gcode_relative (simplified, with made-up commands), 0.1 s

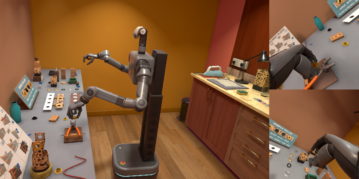R 520 -395 314, 58 -9 -81, 80 -14 58, 26, tips 16 25 124, 25 68 124, 6 68 124, -13 40 66. L 563 398 115, 3 0 -100, -99 -10 -3, 19, tips 17 -27 123, 25 -62 124, 6 -62 125, -14 -43 56. Base. Camera 431 1688 809, -20 -92 -34, -98 18 9

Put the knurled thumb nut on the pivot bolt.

T1 G91 G1 X0.0 Y0.0 Z0.0 A0.0 B0.0 C0.0 S25.7
T2 G91 G1 X0.3 Y-0.3 Z0.2 A0.0 B0.0 C0.0 S4.5
M100 (base) 1.0 0.0 -0.1
